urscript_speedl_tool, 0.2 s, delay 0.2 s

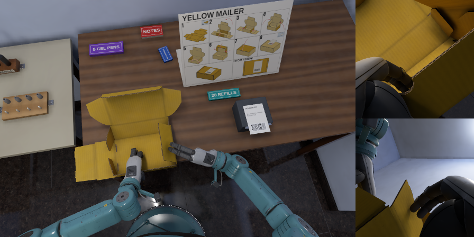R 4 867 195, -84 35 40, -41 -91 -6, 55, tips 15 12 124, 21 81 125, 4 82 125. L -129 947 150, 8 98 19, 16 18 -97, 67, tips 15 -3 126, 21 -83 125, 4 -88 123. Base. Camera 1736, 1 94 34, 100 -1 0

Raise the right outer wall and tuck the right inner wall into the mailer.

speedl(in_tool([0.009, 0.001, 0.022, 0.50, 0.50, -0.19]), a=5) # right
rq_move(107) # right
set_thumb([0.000, 0.000, 0.000]) # right
set_index([0.000, 0.000, 0.000]) # right
set_middle([0.000, 0.000, 0.000]) # right
speedl(in_tool([0.000, 0.000, 0.000, 0.00, 0.00, 0.00]), a=5) # left
rq_move(83) # left
set_thumb([0.000, 0.000, 0.000]) # left
set_index([0.000, 0.000, 0.000]) # left
set_middle([0.000, 0.000, 0.000]) # left
set_base([0.000, 0.000, 0.00])
